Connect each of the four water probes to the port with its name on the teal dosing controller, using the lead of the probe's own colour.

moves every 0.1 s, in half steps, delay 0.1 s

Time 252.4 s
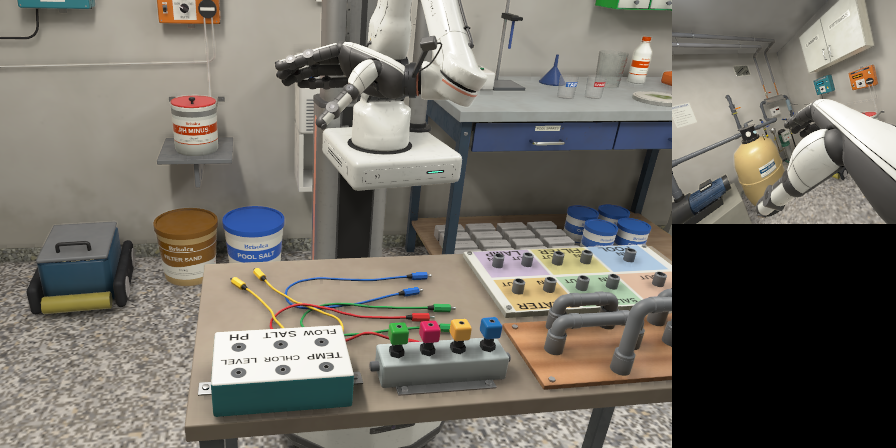C526 R487562523415542468450458576136t521485675i530648677m506649678r482650673l460647646e539486597

hold
B501497498
B505490492
R498500500 B509479485
B514468478
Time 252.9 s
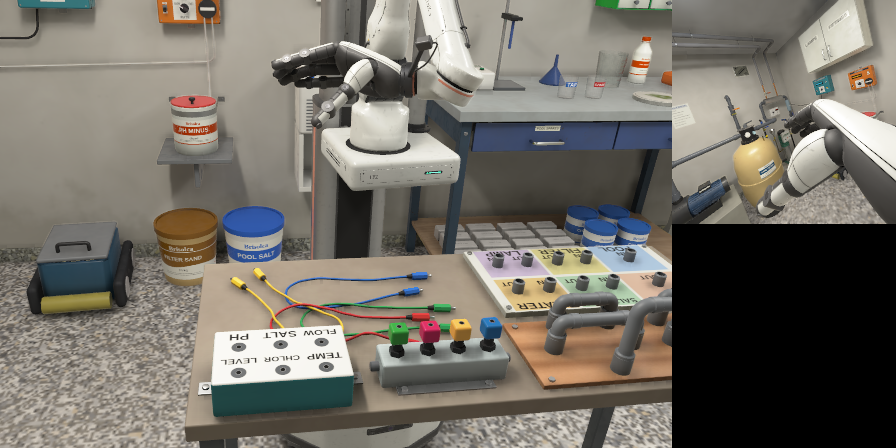C526 R482562521414541470452458577136t521484675i530648677m506649678r482650673l460647646e535486594

B517459471
B520452466
R498500500 B522446461
B524441458
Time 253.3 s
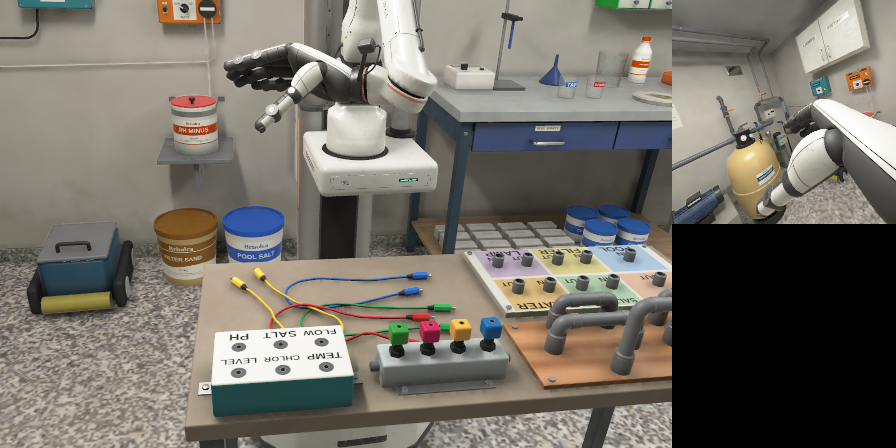C526 R454562513412541478460458581136t521484675i530648677m506649678r482650673l460647646e514486580

B524439456
B525438455
B524440456
B523442458
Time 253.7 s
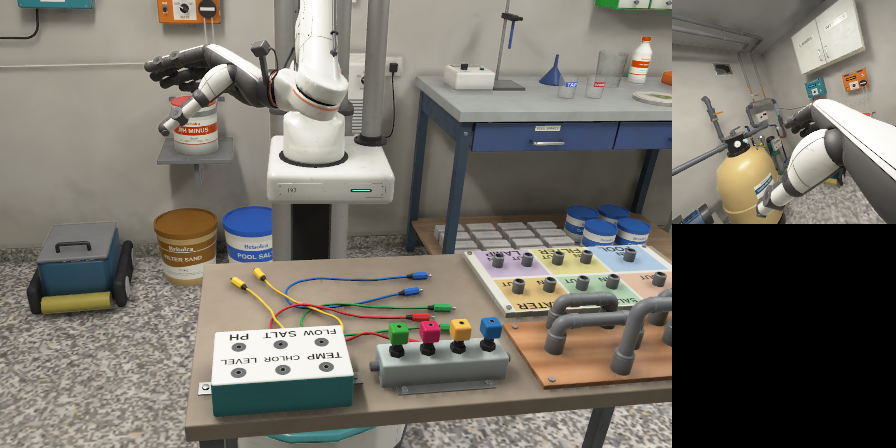C526 R415562507410542490471458586136t521484675i530648677m506649678r482650673l460647646e484486565

B521448463
B518456468
B515464474
B512472480
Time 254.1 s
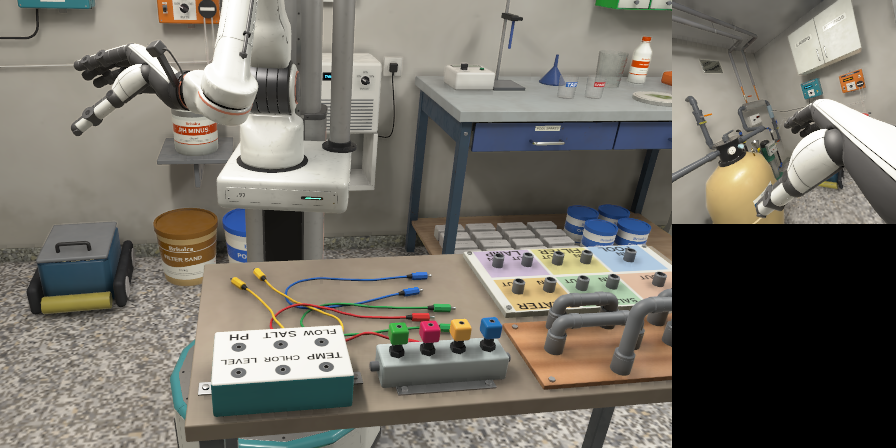C526 R386562506409542499480458588136t521484675i530648677m506649678r482650673l460647646e461486557

B508483487
B503493494
hold
hold
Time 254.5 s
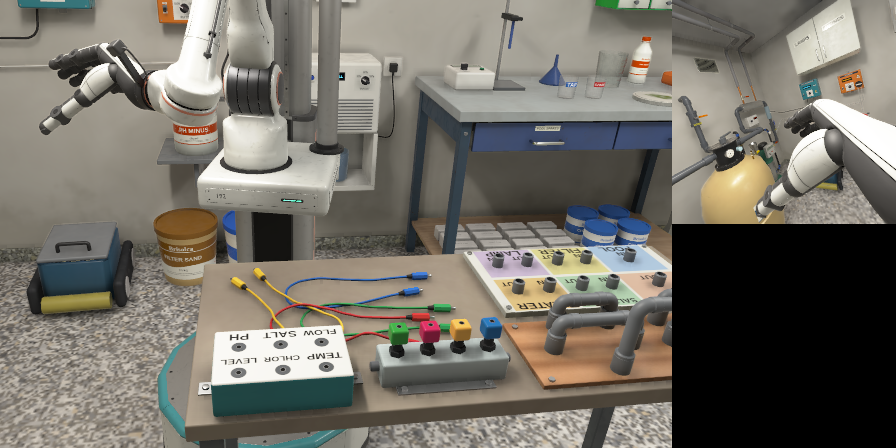C526 R379562506409542502482458589136t521484675i530648677m506649678r482650673l460647646e455486556

hold
hold
E502500
E518501
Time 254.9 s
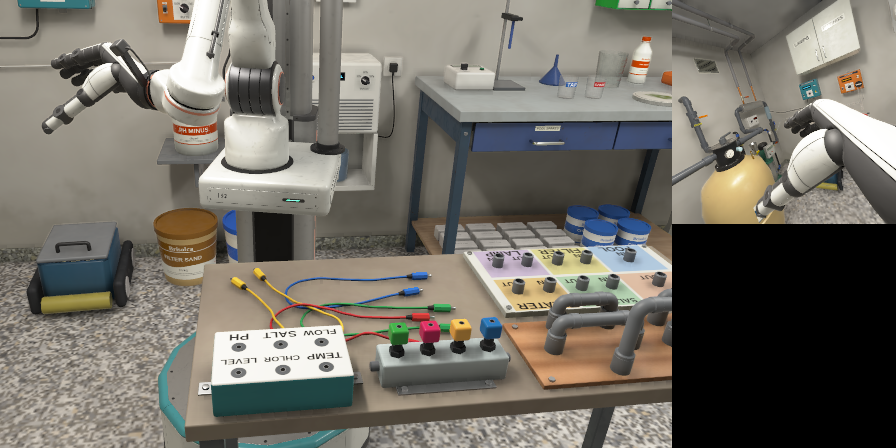C526 R380562506409542501482458589136t521484675i530648677m506649678r482650673l460647646e455486556

E548503
E581506
E603508
E608508
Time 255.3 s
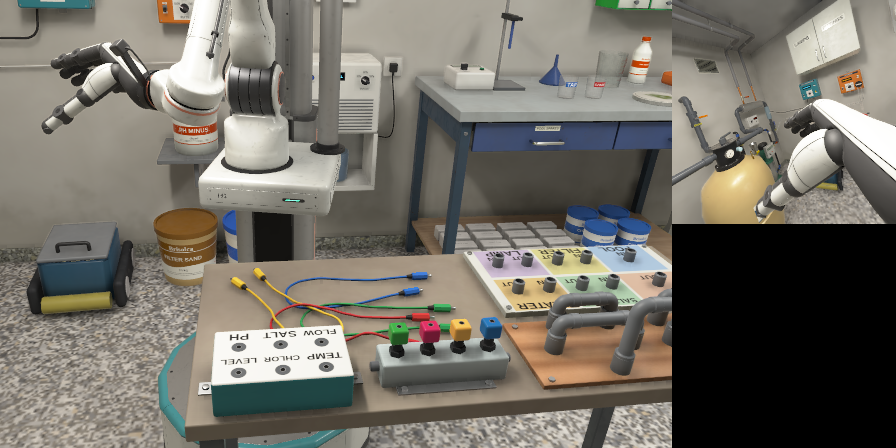C526 R380562506409542501482458589136t521484675i530648677m506649678r482650673l460647646e455486556

E595507
E565505
hold
hold
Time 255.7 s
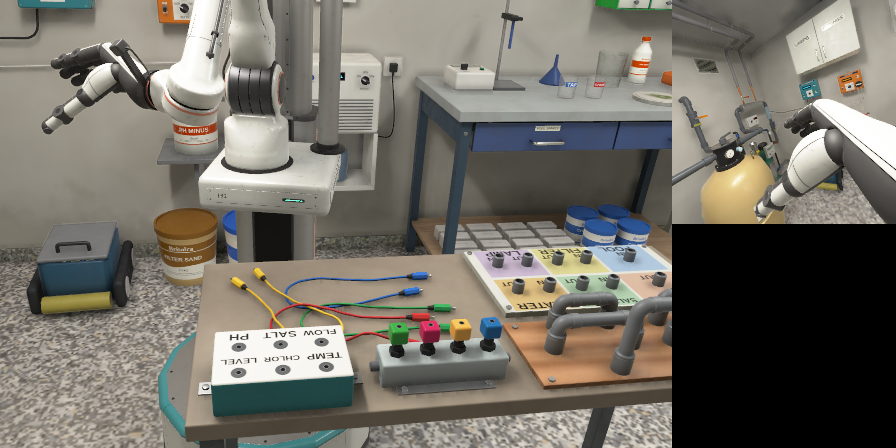C526 R380562506409542501482458589136t521484675i530648677m506649678r482650673l460647646e455486556

hold
hold
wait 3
Ri499500500m500495500
Ri496500500m500466495r500478502l501493503
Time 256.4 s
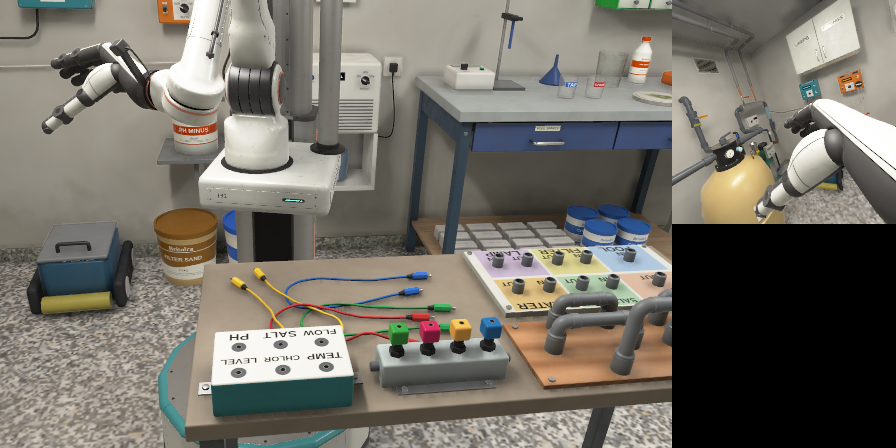C526 R380562506409542501482458589136t521485675i530648677m506648678r482650673l460647646e455486556

Ri494500500m501428470r501439488l503462509
Ri493500499m502429443r503414448l509419487
Rm503458441r503437426l509420447
Rm502485466r502475441l505456435
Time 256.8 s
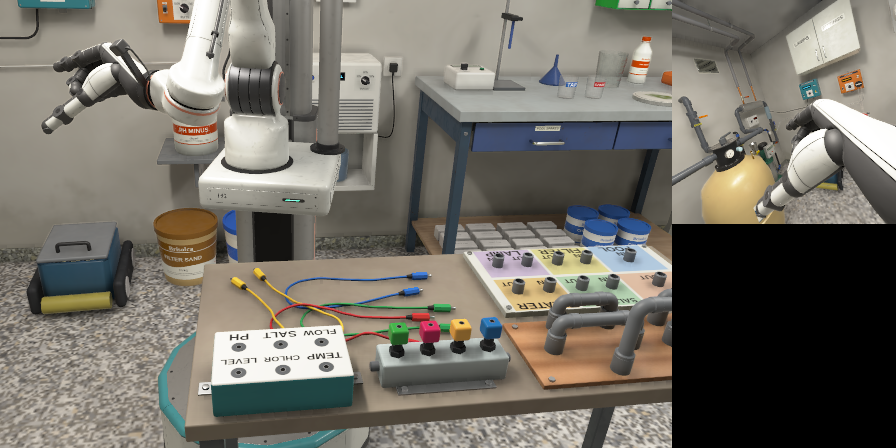C526 R380562506409542501482458589100t521484675i522644678m508567622r485559622l469562630e455486556

Rm501496489r501498474l501493456
Rm500498493
Rt500501500i499500500r500501497l501501495
R504502500502496496500t500507501i500494500
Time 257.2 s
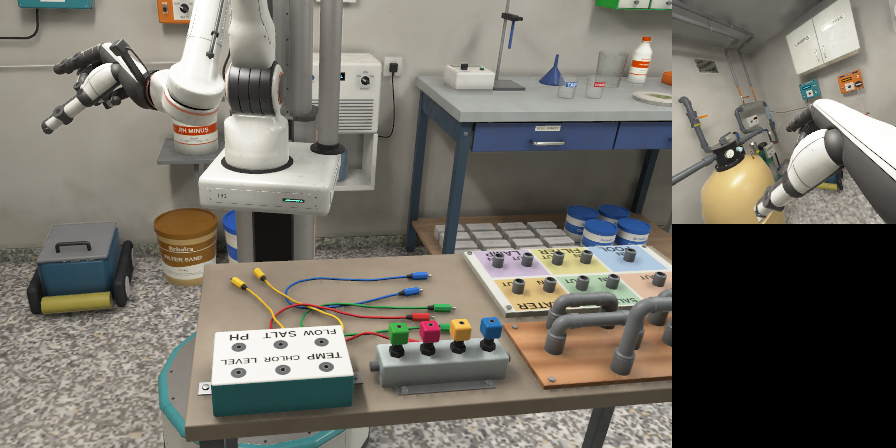C526 R380562506409542502482458589096t522485675i521643678m508562607r486557595l469555586e455486556

R510506499506492492500t500512501i500490500r500500499
R520510495511484487500t500515501i501489500
R529514490513478481500t500513500i500489499
R535516490513474477500t500512500i500489500
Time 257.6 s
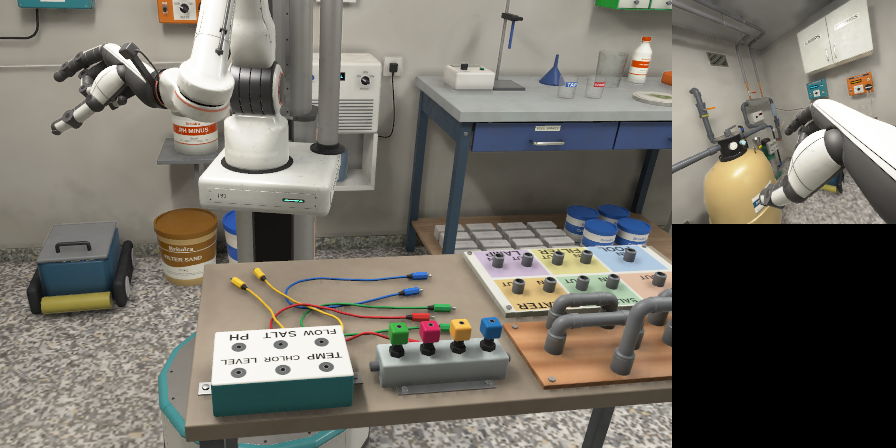C526 R384565504414550495469454583072t522502677i522629678m508562606r486557594l470555585e457485561

R537516488513472477500t500512500i500488500
R539516486515472479500t500512500i500487498
R541518485515470481500t500511500i500488493
R545520483513470479500t500509496i501488484
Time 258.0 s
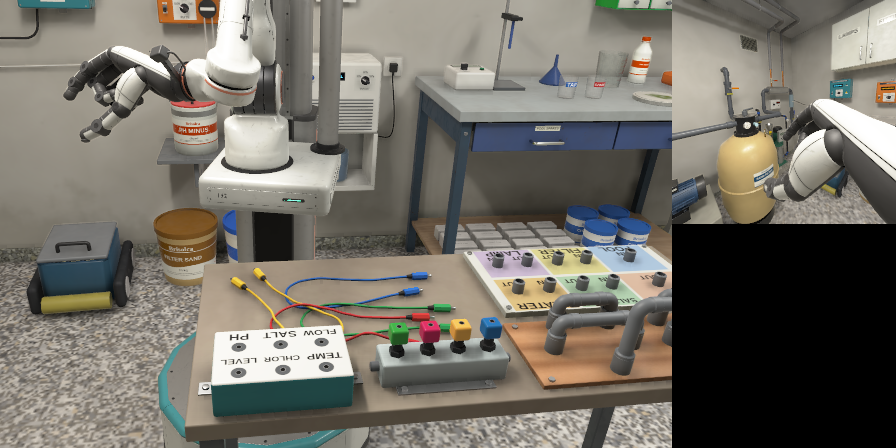C526 R393569500424564485446451568049t522516677i522611675m508562606r486557594l470555585e458483572

R547520483513470479500t500509490i502488481
R547518481513468481500t501510482i502490487
R549518479511466481500t500506488i501490495
R551520479511468481500t500504490i501490499
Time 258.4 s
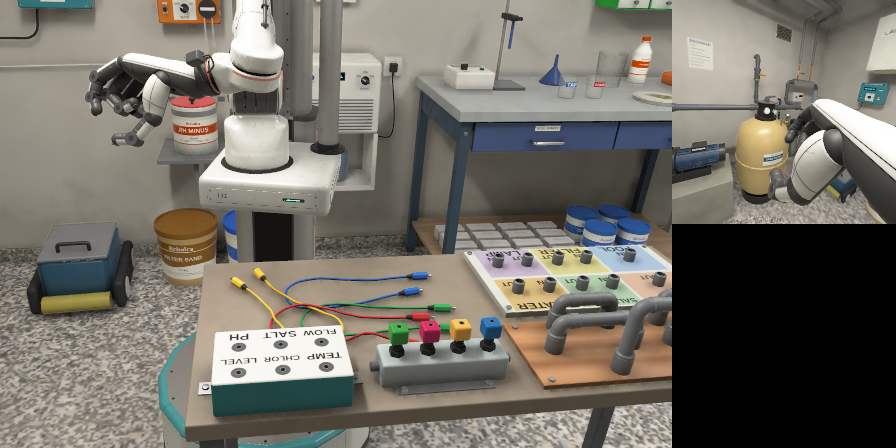C526 R404574496439575476425455549029t523529660i524597657m508562606r486557594l470555585e457483582

R554520477513468483500t501508494i501493500
R556520475513466483500t502511496i501495500
R556520477513466483500t502510498i501496500
R556522475513466483500t501506499
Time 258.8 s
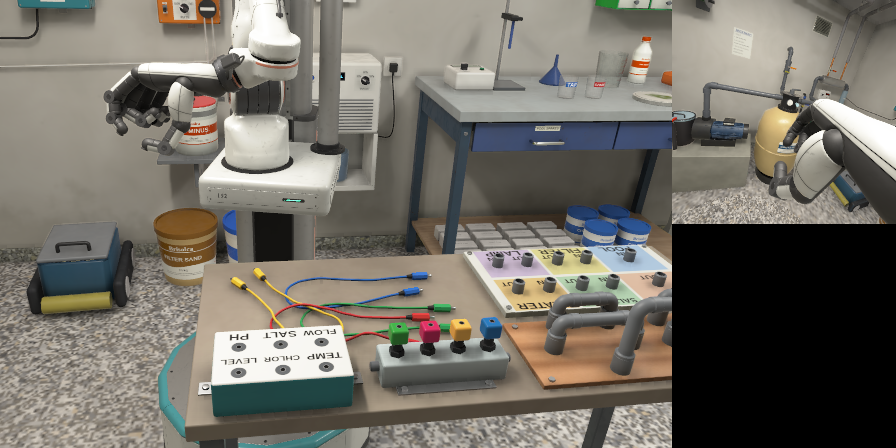C526 R417580490455584471411461524014t524540655i525589657m508562606r486557594l470555585e455484589

R556522473513466483500t500507500i500498500
R558520474513466483500t500500499i500496498m500500499r500500499l500500499
R560520474513468485500t500498500i500499500m501500500r500500499l501500500
R562520472513466485500t500502500r500501500
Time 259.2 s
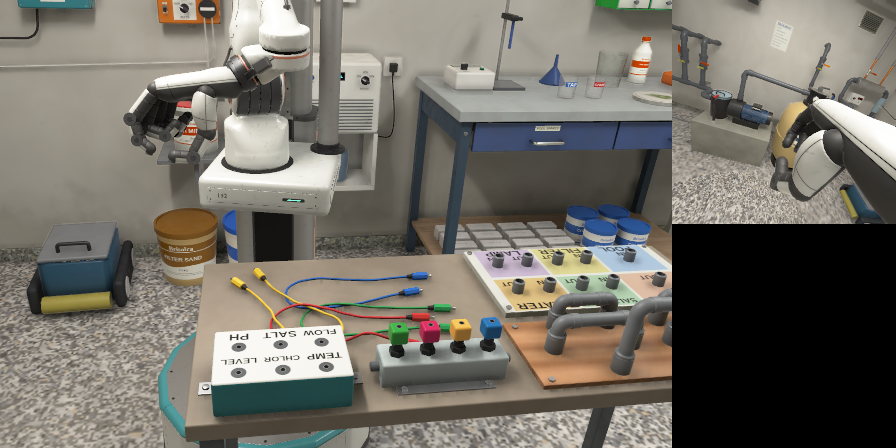C526 R431585484471591471405469498010t524543654i526586656m509562605r486557593l470555584e453484592

R562522470513466485500t500506499i500496499m500500499r500500499l500500499
R560522470513466485500t500502500i499500500m499500500r500500501l499500500
R562522470513466485500t500501500l500500501
R564522470513464485500r500500501l501500501
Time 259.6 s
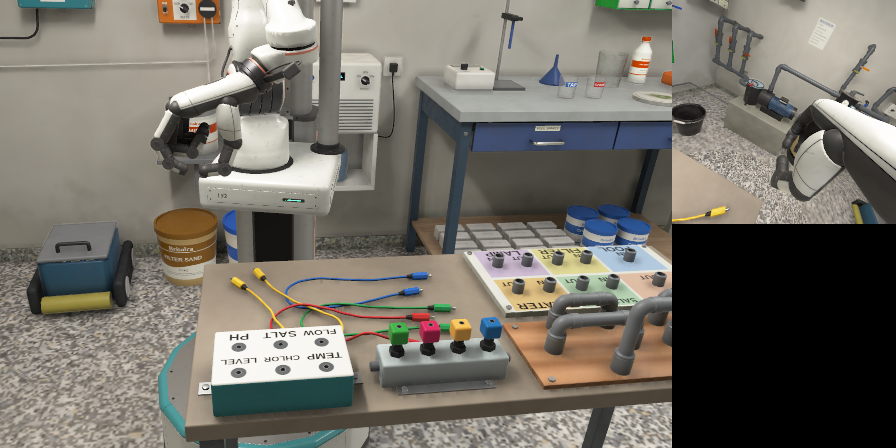C526 R446591478487596475406480472006t524546654i525585656m509562605r486557594l469555585e452484592

R564524470513464487500l501500500
R564524468511464487500
R566524468509466487500
R568524468509464487500
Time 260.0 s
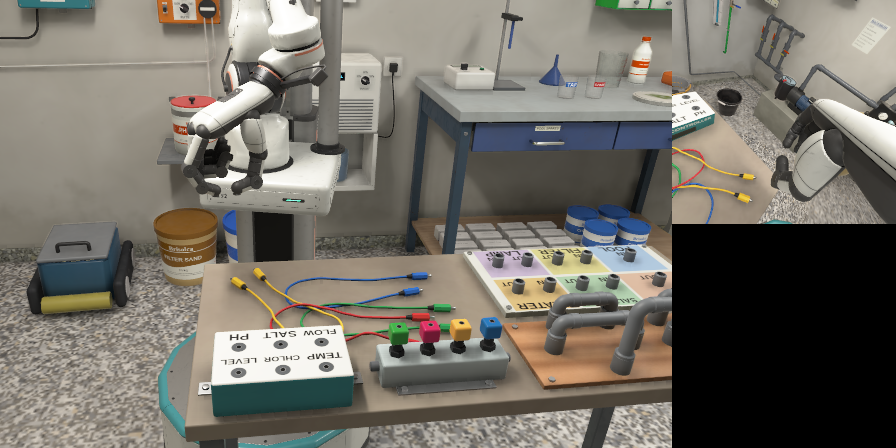C526 R461597472501599483416492447006t524547654i525586656m509562605r486557594l470555585e454484588

R568526466509464487500
R572528464509464487500i501501500
R572528464507464488500
R576528463505464488500
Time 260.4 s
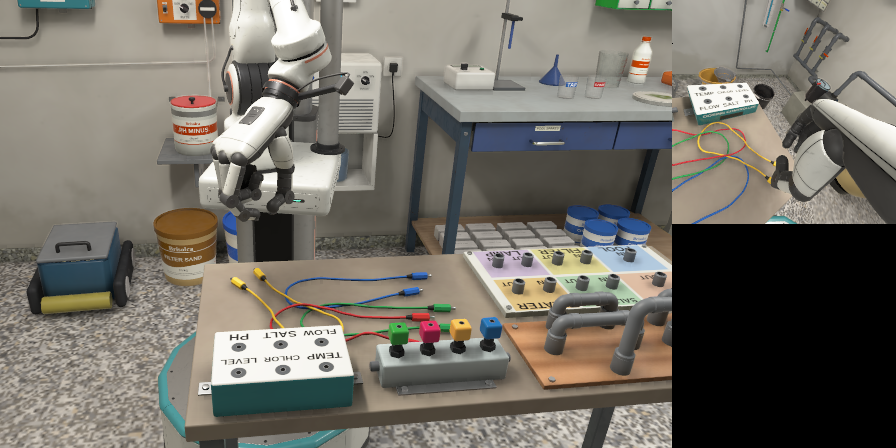C526 R478603465512599492433502426006t524547654i526587656m508562605r486557594l470555585e457483579

R579530461503464486500i499500500
R583532461501462486500
R585534459499462488500
R585534461497464488500
